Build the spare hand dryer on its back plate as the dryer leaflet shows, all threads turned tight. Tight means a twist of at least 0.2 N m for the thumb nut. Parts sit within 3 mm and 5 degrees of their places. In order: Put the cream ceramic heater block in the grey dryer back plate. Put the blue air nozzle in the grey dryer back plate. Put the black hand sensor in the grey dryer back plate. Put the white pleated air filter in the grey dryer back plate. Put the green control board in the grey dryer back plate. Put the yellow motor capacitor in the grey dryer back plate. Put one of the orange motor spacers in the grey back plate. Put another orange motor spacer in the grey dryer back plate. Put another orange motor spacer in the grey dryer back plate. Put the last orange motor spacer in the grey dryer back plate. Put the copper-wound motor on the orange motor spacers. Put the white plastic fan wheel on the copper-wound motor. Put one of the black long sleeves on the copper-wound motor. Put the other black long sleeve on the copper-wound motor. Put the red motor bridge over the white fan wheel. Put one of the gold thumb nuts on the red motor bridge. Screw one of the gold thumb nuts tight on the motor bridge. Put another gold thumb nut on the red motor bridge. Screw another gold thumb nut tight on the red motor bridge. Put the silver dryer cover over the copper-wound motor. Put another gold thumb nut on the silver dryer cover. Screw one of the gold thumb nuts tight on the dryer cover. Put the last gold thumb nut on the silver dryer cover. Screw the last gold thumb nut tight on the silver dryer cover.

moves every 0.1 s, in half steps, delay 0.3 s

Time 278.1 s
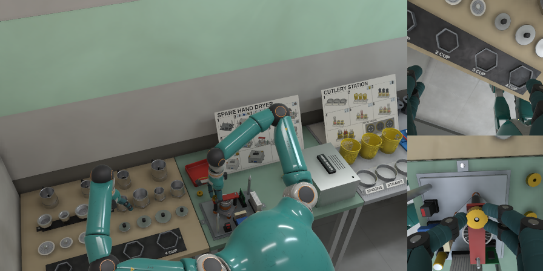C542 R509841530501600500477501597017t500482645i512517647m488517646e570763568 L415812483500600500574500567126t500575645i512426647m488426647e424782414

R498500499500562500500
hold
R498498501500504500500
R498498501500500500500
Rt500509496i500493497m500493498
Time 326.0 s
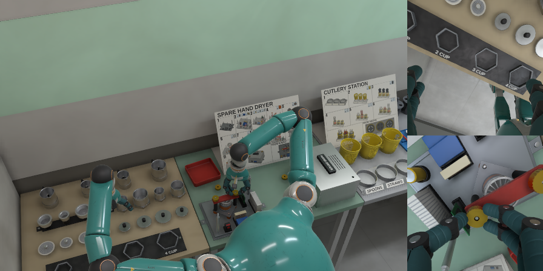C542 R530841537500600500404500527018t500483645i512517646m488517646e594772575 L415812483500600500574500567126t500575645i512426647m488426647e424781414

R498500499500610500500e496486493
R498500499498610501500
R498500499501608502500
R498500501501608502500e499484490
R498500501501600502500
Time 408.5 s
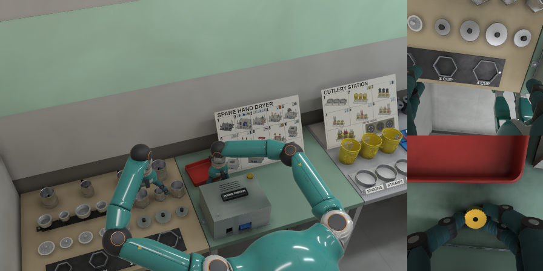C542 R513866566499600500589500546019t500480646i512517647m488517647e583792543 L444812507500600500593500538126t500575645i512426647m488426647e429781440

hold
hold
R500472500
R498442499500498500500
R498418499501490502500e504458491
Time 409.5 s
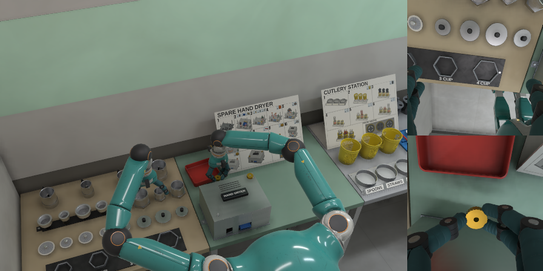C542 R513848566499600500582501557017t500482645i512517646m488516646e583785541 L444812507500600500593500538126t500575645i512426647m488426647e429781440

R499460496502408499500e495490495
R500460492500408500500e498488494
R501460487500406500500e497486495
R499462482502406499500e500484494
R499466473502408499500
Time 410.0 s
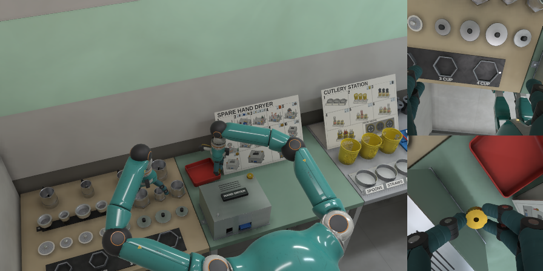C542 R513837566499600500519500598017t500482645i512517646m488516646e583782540 L444812507500600500593500538126t500575645i512426647m488426647e429781440

R498472469500406500500
R499482465499406498500
R498488461500408500500e506496500
R499494459500408500500e506494500
R499496459500406500500e502498501
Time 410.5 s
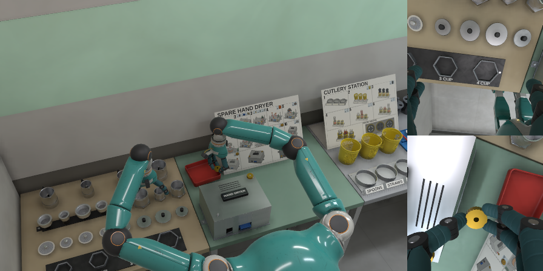C542 R512827559499600500429500570017t500482645i512517646m488516646e583779539 L444812507500600500593500538126t500575645i512426647m488426647e429781440

R499498457500406500500
R497498457500408500500
R499502459499408498500
R499500459499406498500e496506501
R499500459500408500500e498502501
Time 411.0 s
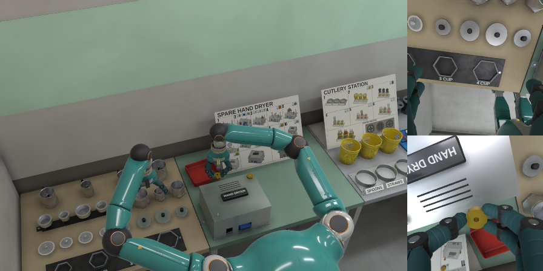C542 R512825547500600500401500489017t500482645i512517646m488516646e585778539 L444812507500600500593500538126t500575645i512426647m488426647e429781440

R499500457500408500500e498504501
R497500457500406500500e494506500
R497498459500406500500e494506500
R499498459500408500500e494506500
R499498459500408500500
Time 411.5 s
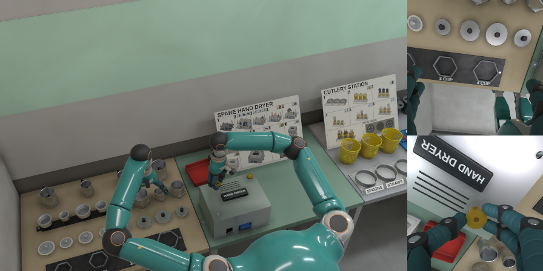C542 R511826535500600501446501416017t500482645i512517646m488516646e584780540 L444812507500600500593500538126t500575645i512426647m488426647e429781440

R499500459499408498500
R497500459499408498500
R497500457500408500500e492494494
R499500457500408500500e494484491
R499500459500406500500e490496494
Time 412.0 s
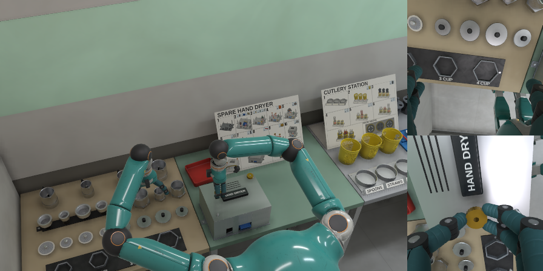C542 R511825524500600500531500405017t500482645i512517646m488516646e582783540 L444812507500600500593500538126t500575645i512426647m488426647e429781440

R499502459498406501500e486504495
R499504459498408501500
R500504461500412500500
R500502469500428500500
R500506477500448500500
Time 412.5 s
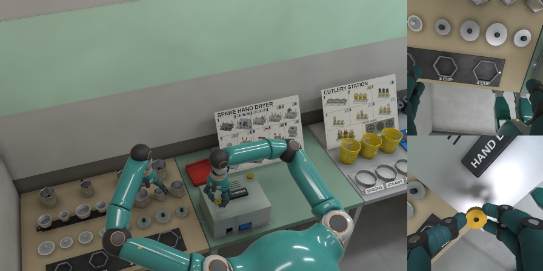C542 R510826512500600500593500464017t500482645i512517646m488516646e579782538 L444812507500600500593500538126t500575645i512426647m488426647e429781440

R499504490500472500500
hold
R500500500
hold
hold
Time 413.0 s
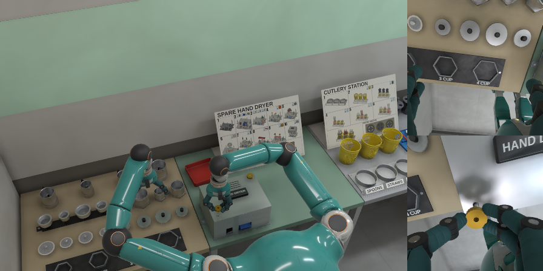C542 R510827506500600500599500513017t500482645i512517646m488516646e575786538 L444812507500600500593500538126t500575645i512426647m488426647e429782440

R500504500
R500508500502500499500
R500510500501500498500
R500512500501500498500
R500512500
R500510500502500499500
R500510500e500500500
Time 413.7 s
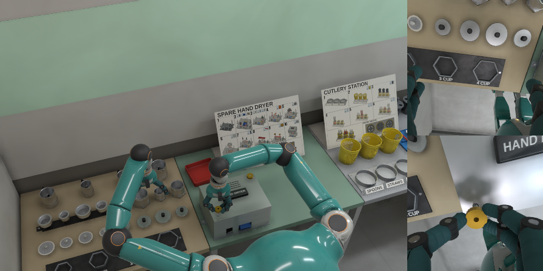C542 R510828506500600500599499513017t500482645i512517646m488516646e575786538 L444812507500600500593500538126t500575645i512426647m488426647e429782440

R500512500e500500500
R500512500e502500501
R500512500e501506502
R500510500e501506502
R500510500
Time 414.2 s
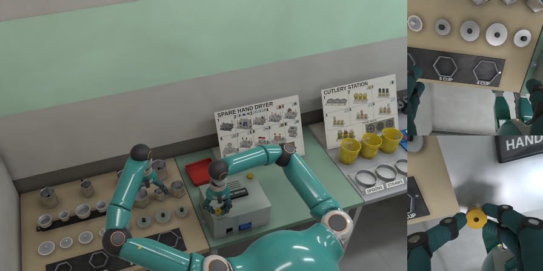C542 R510831506501600502599499513017t500482645i512517646m488516646e574787538 L444812507500600500593500538126t500575645i512426647m488426647e429781440

R500508500
R501506502
hold
R499500502
hold
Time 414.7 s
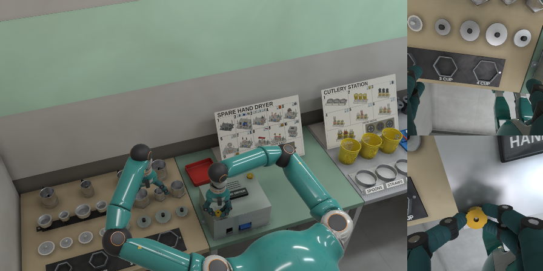C542 R510834506501600501599499513017t500482645i512517646m488516646e575789538 L444812507500600500593500538126t500575645i512426647m488426647e429781440

hold
R499502502
hold
R501502502
hold
R499502502
hold
R499502502500508500500
R499502502500546500500t500511496i500490496m500490496
R499502502501586502500
R499502502502602501500e506484498
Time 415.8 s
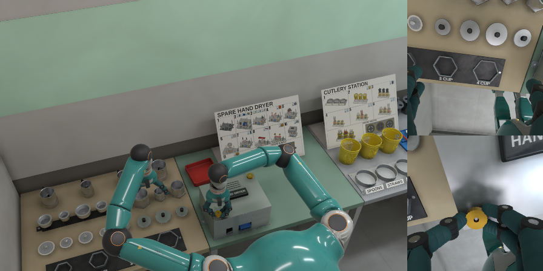C542 R510835506501600501599499514017t500482645i512517647m488516646e575789538 L444812507500600500593500538126t500575645i512426647m488426647e429781440

R501502502502606501500
R501502502501608502500e508478498
R501502502501608502500
R501502502501606502500
R501502502501606502500e502478493
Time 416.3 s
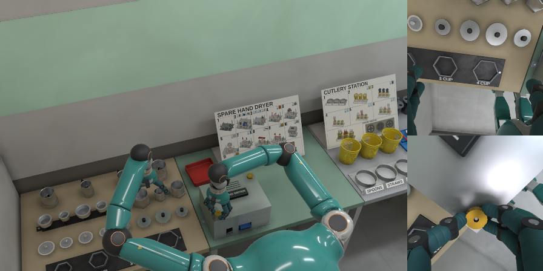C542 R510835506501600502583500444017t500482645i512516646m488516646e575786538 L444812507500600500593500538126t500575645i512426647m488426647e429781440

R500502500502606501500
R500502500502606501500
R500502500501606502500e504478493
R500502500501608502500
R500502500501606502500e504476491
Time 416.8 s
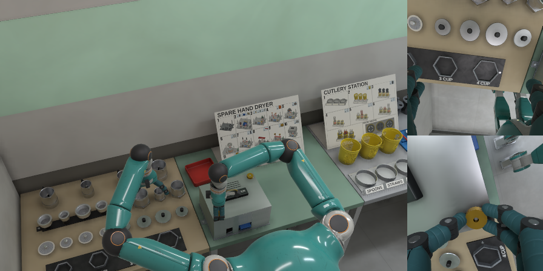C542 R510835506501600502496502400017t500482645i512516646m488516646e577780536 L444812507500600500593500538126t500575645i512426647m488426647e429781440

R500502500501604502500
R500502500501606502500t500511496i500492497m500491497e505472488
R499502498501606502500
R499502498501606502500e502472485
R499502498501606502500
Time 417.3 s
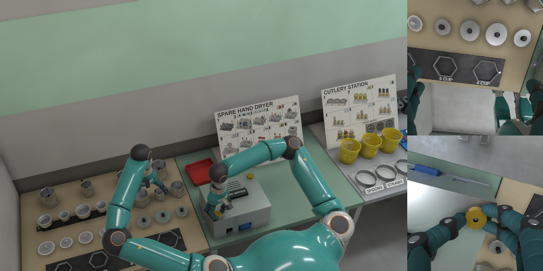C542 R511835506501600501414502450017t500481645i512516646m488516646e578774534 L444812507500600500593500538126t500575645i512426647m488426647e429781440

R499502498502606501500e499472482
R498502499502604501500
R498504499501606502500e499470480
R498504499501606502500
R498504499501606502500e498470476
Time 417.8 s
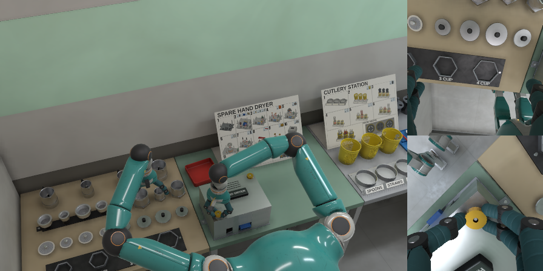C542 R511835506501600502412500547017t500481645i512516646m488516646e579766530 L444812507500600500593500538126t500575645i512426647m488426647e429782440

R498504499501606502500
R498502499501606502500e498486486
R498502499502606501500
R498504499502606501500
R498504499501598502500
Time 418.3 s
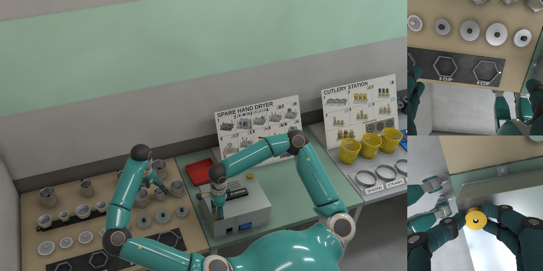C542 R511835506501600501492499600017t500481645i512516646m488516646e579758524 L444812507500600500593500538126t500575645i512426647m488426647e429781440

R498502499501562502500
hold
hold
hold
R500500500500500500500
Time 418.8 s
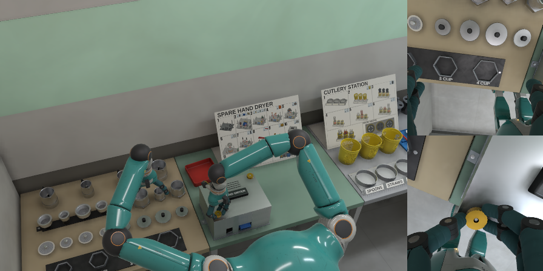C542 R510835506501600502571498570017t500482645i512516646m488516646e579754520 L444812507500600500593500538126t500575645i512426647m488426647e429782440

hold
hold
hold
R500500500500500500500
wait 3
R499502498500494500500t500508498i500494499m500493498
R499504498499484498500t500502500i500498500m500498500
R499504498499450498500t500499500i500501500m500501500
R499504498498416499500t500498500i500502500m500502500
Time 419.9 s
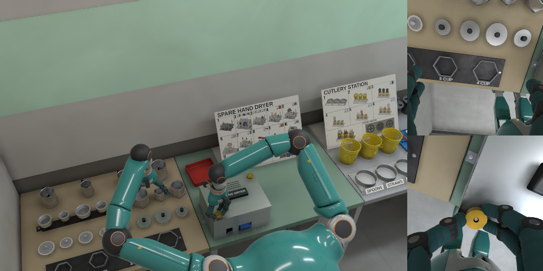C542 R510835506501600502572498569017t500482645i512516646m488516646e579753520 L444812507500600500593500538126t500575645i512426647m488426647e429782440

R499502498498400499500t500497499i500502499m500502499e500528525
R500500500499396498500
R500500500499396498500t500499500m500501500
R502500499498398499500e502526522
R502500501498400499500
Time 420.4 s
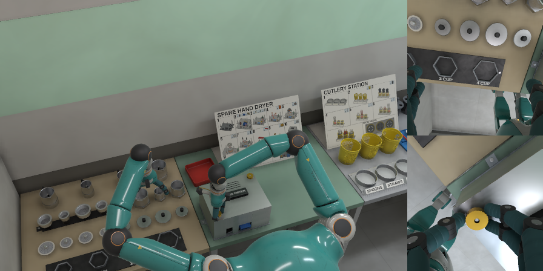C542 R510835506501600501525498597022t500480645i512520646m488519646e579758524 L444812507500600500593500538126t500575645i512426647m488426647e429782440

R502500501499398498500m500501500
R500500500499396498500e498528517
R500498500499398498500t500499500i500501501
R501500502499398498500i500502501m500501500e500526515
R501502502498398499500
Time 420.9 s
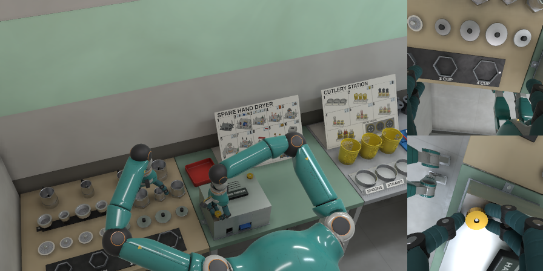C542 R511835506501600502426499568024t500478645i512520646m488520646e579766530 L444812507500600500593500538126t500575645i512426647m488426647e429781440

R501500502498398499500e499524513
R501498502499398498500
R498500501500398500500
R498500501499398498500e496524509
R499500502499398498500
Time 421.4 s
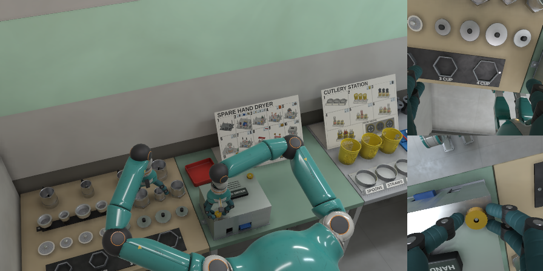C542 R511835506500600501403501477027t500478645i512522646m488521646e579774534 L444812507500600500593500538126t500575645i512426647m488426647e429782440

R498500501499400498500e500520508
R500500500500400500500
R498500501500396500500
R498500501499396498500e493520504
R498500499499398498500
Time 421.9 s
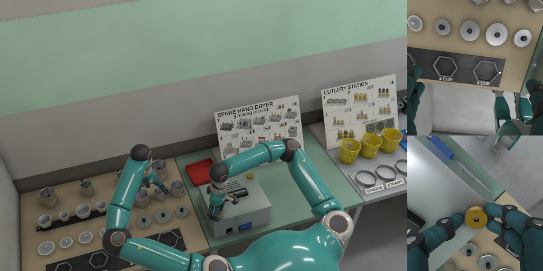C542 R511835506500600501464501407027t500478645i512522646m488521646e578780537 L444812507500600500593500538126t500575645i512426647m488426647e429782440

R498500499500398500500e495516503
R498502501500398500500
R500498500499398498500
R499498498499398498500e494516502
R499500498500398500500
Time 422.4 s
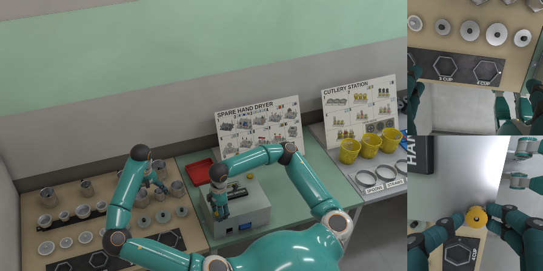C542 R510835506500600500557500418027t500478645i512522646m488521646e576786538 L444812507500600500593500538126t500575645i512426647m488426647e429782440

R499500498500396500500e496512501
R499500498500396500500
R499500498500406500500
R499502498500442500500
R500500500500480500500
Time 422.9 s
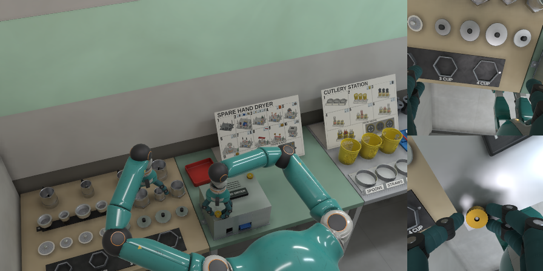C542 R510835506500600500600500502027t500478645i512522646m488521646e575791539 L444812507500600500593500538126t500575645i512426647m488426647e429782440

hold
R500500500500500500500
Rt500503500i500496500m500497500
R500500500500504500500t500504500i500495500m500496500
R500500500500510500500i500495500m500496500
R500500500500510500500t500504501i500501500m500499500
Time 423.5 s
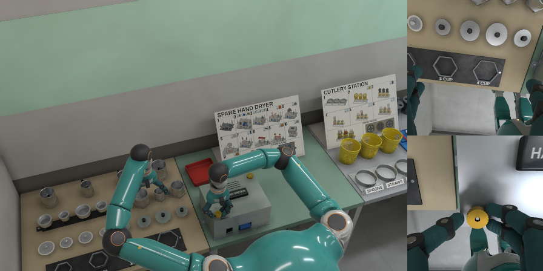C542 R510835505500600500593500537027t500478645i512522646m488521646e574793539 L444812507500600500593500538126t500575645i512426647m488426647e429781440

R500500500500516500500t500504501i500501500m500501500
R498500501500552500500t500501499i500497499m500498499e506488500
R501500502500590500500t500505497i500492498m500493498
R501500502500606500500t500508496i500489497m500490497
R501500502500608500500t500509496e506482498
